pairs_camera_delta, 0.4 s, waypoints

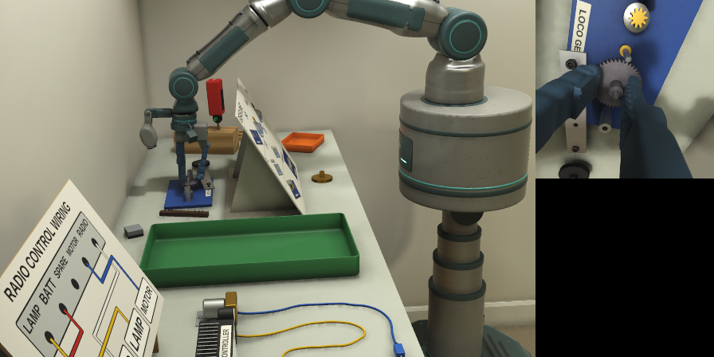R -216 -4 1866, -1 94 33, -100 1 -6, 27. Base. Camera 657, -5 -94 -34

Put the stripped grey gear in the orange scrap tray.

position x=+1 y=+2 z=+1 rotation rx=+0.3 ry=+0.0 rz=+0.0 | base forward=+0 left=+0 turn_left=+0.0
